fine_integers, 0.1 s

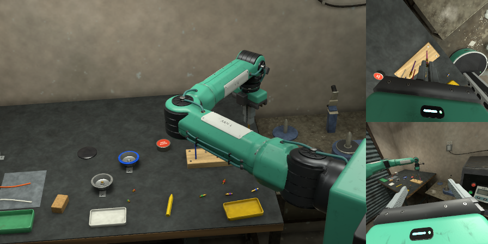R 467 -105 393, 29 96 -7, 96 -28 4, 110. L 536 636 144, 0 -1 -100, -27 -96 1, 7. Camera -932 -113 1280, 68 47 -57, 54 -84 -4
46726,-10477,39320,-14668,-11364,-14038,11000,53607,63633,14446,31066,-4234,-8,705

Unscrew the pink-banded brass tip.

46724,-10459,39324,-14655,-11362,-14049,11000,53673,63632,14393,31122,4105,-17,0
